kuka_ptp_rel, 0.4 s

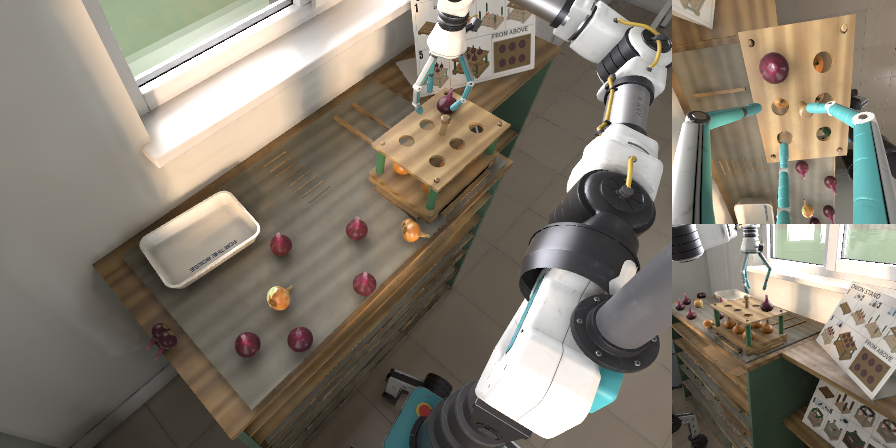R joints 98 88 -82 94 -89 104 55, 417 -522 235, 0 0 -100, -66 75 -1, 77, tips 0 -45 199, 39 23 199, -39 22 199. Torso joints 364. Base. Camera 136 308 969, 32 -46 -83, -83 -56 -1

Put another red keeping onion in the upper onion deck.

PTP_REL {A1 -1.67, A2 -7.04, A3 1.31, A4 8.20, A5 2.65, A6 -0.61, A7 4.82}
GRIP(78.0)
SET_torso({t1 2.8})
